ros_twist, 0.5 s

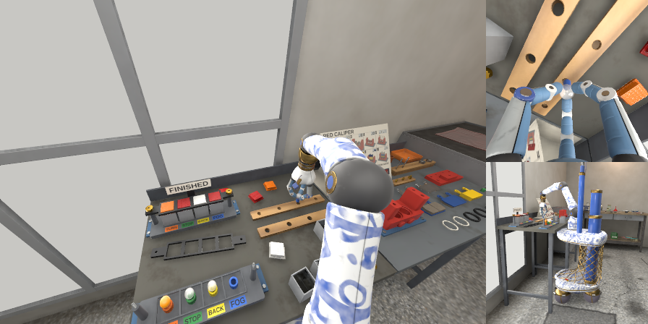R 546 -130 930, -1 -1 -100, 94 35 -1, 18, tips 0 -17 146, 14 8 146, -16 9 146. Base. Head -4 34. Camera 29 145 1464, 83 -5 -56, -6 -100 0

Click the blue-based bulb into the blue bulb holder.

twist: {linear: {x: -0.104, y: 0.174, z: 0.052}, angular: {x: 0.00, y: 0.00, z: 0.00}}
gripper: {position: 0.003}
thumb: {thumb_x: 0.000, thumb_y: 0.000, thumb_z: 0.000}
index: {index_x: 0.000, index_y: 0.000, index_z: 0.000}
middle: {middle_x: 0.000, middle_y: 0.000, middle_z: 0.000}
cmd_vel: {linear: {x: 0.000, y: 0.000}, angular: {z: 0.000}}
head: {pan: 0.00, tilt: 0.00}
